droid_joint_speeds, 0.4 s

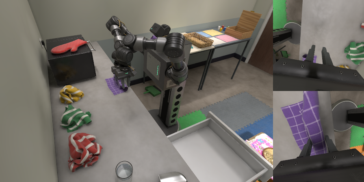R joints 133 9 -114 118 -55 30 -70, 415 -67 965, 0 -1 -100, -100 0 0, 44. L joints 153 22 -134 98 -71 54 63, 479 252 1129, 0 0 -100, 100 0 0, 24. Torso joints 607. Camera 766 1016 1739, -33 -70 -63, -90 43 0

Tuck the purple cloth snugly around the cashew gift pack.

[0.00, 0.00, 0.00, 0.00, 0.00, 0.00, 0.00, 0.65, 0.00, 0.00, 0.00, 0.00, 0.00, 0.00, 0.00, 0.78, 0.000]
